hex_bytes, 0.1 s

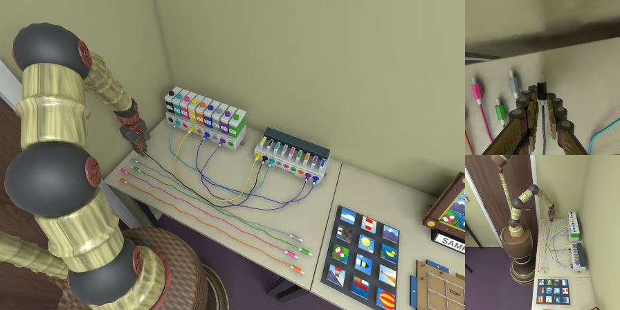R -400 838 646, -8 100 5, 56 0 83, 13. Base. Camera 1708, 2 80 60, 100 -2 0

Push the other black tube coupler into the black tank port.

81E8527AF7EC8028F2FF8800800800
